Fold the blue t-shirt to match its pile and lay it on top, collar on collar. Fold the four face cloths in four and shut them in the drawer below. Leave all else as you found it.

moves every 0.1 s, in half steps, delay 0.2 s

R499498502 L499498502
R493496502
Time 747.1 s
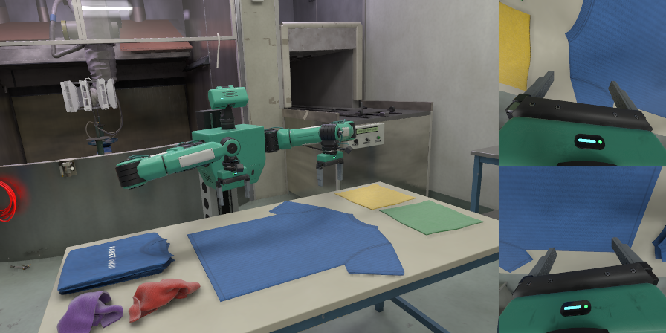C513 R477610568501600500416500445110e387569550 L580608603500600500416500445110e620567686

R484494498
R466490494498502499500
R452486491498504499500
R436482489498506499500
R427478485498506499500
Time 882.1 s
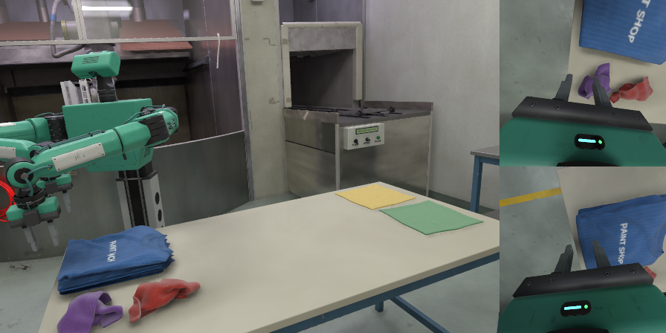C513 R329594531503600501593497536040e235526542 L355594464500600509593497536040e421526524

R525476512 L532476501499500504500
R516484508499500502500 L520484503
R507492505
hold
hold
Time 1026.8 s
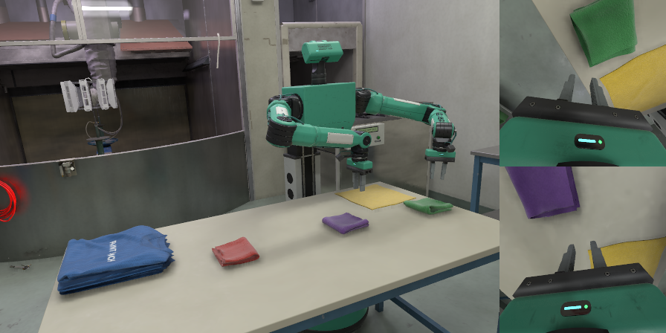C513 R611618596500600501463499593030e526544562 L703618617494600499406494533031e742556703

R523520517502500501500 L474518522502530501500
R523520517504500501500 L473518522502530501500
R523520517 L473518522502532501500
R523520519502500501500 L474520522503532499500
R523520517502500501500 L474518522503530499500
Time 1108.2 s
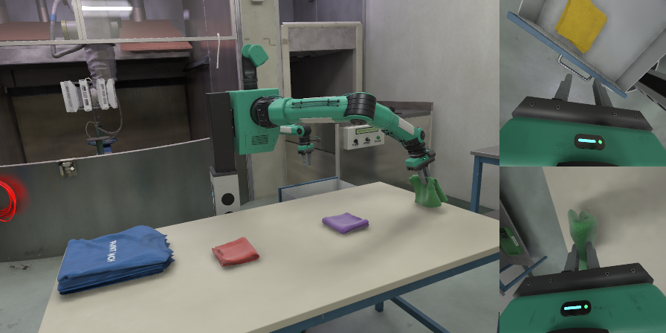C513 R685613604532595501411531467015e595525555 L582627759506599488435495424042e512567832

R483464539499500504500 L488508532490476503500
R480468542499500504500 L486508531490476505500
R481472544499500504500 L486506531490478505500
R479476543499500504504 L486506531490478503500
R479480545499500504500 L488506532490476503500
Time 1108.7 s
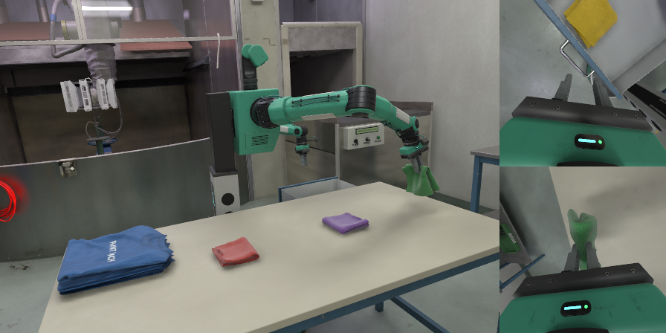C513 R681604614529596499410527466014e597520558 L578630768506598480453485413042e501562836

R478486547499498504504 L486506531490476503500
R478492547 L486506531490478503500
R478494547499500502504 L486506531490478505500
R475494548 L489504530490478505500
R475494548e517492528 L489506530490476503500
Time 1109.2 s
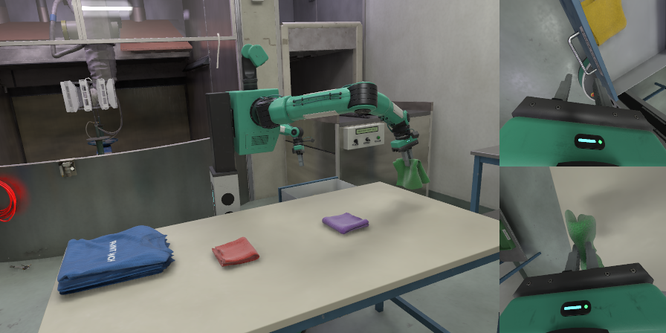C513 R676600627526596499409524465012e601518563 L575632776508596472473475407042e492556838

R477496549e515490527 L486506531490476503500
R478496547e517492530 L486506531490478505500
R476496547499498502500 L489506530490478505500
R478496547 L489504530490478503500
R480498542 L488504527490480503500
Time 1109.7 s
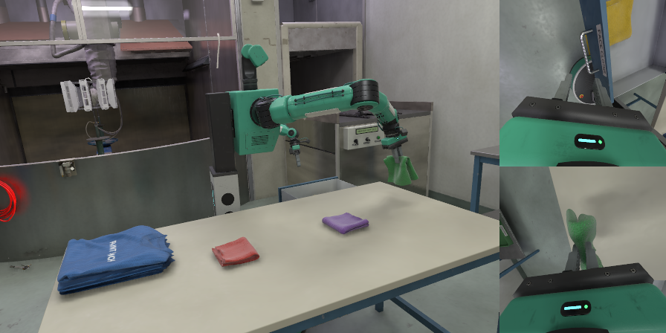C513 R670599640526597498409524465012e604515570 L572634785511593465495466406042e485550839

R483498534 L492504522493482502500
R486498525 L494502515495488502500
R490498515 L494500511497492501500
hold
R497498501
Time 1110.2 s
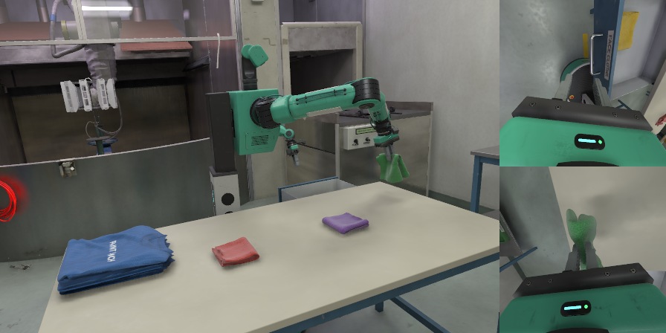C513 R666599650525597498409523465012e607515575 L570635791514591461510459409042e481546840

L499498497500500500500
hold
hold
hold
R498500495 L500498496
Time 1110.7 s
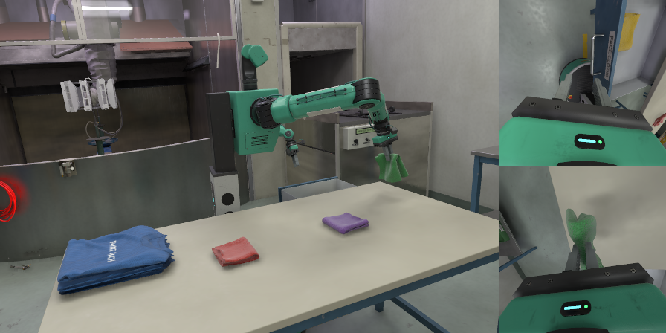C513 R666599651525597498409523465012e607515575 L570635792515591461511459410042e481546840

L498498495
hold
R499498497 L499498497
hold
hold
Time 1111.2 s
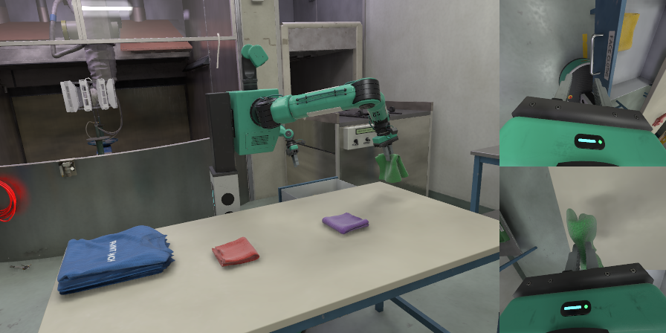C513 R666599650525597498409523465012e607515575 L570635791515591461511459410042e481546840

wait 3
R493498506
R491498514
R484498526
R478498535
R474500546e516492538
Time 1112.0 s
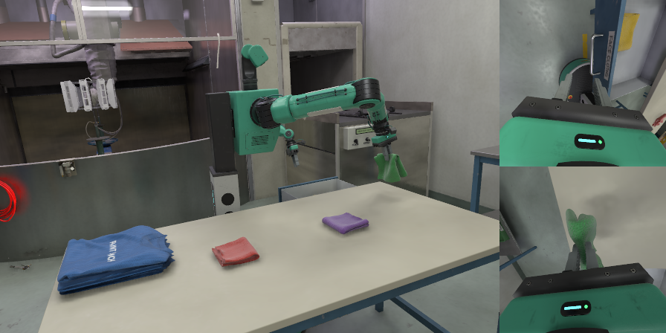C513 R664599654525597498409523465012e608515577 L570635791515591461511459410042e481546840

R471500553
R471500555
R471502553
R472504556
R472504556
